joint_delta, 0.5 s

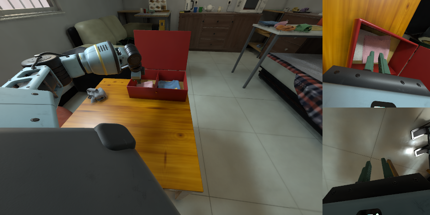R joints 88 63 -70 126 62 -80 -14, 427 -269 486, 2 7 -100, -96 27 0, 30. L joints 100 83 -58 94 63 -79 -25, 546 626 644, 25 34 -91, 56 71 42, 14. Torso joints 131. Base. Head 50 45. Camera 259 62 1015, 45 54 -71, 77 -64 0

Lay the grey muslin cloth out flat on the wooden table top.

L527492525482529451447512 B500500500
